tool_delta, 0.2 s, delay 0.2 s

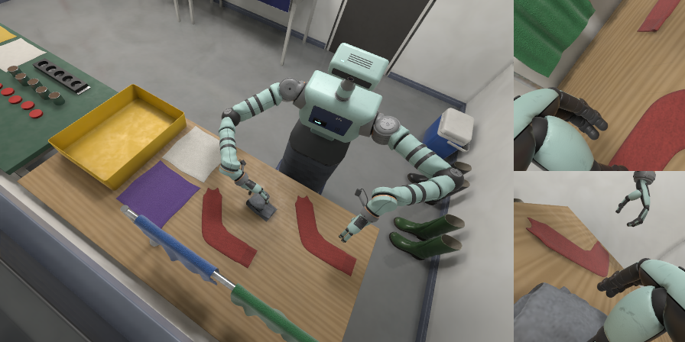R 103 964 452, 27 95 -17, 80 -32 -50, 81, tips 13 -9 104, 17 84 106, 3 87 105. L 437 880 278, 0 100 0, 67 0 74, 40, tips 13 -13 104, 18 -66 106, 3 -66 106. Base. Camera 1832, 8 85 52, 100 -10 0

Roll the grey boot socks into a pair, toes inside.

R499492523500500500500t500501501i500504499m500500500 L500500500t500501500i500501500m500500500 B500500500
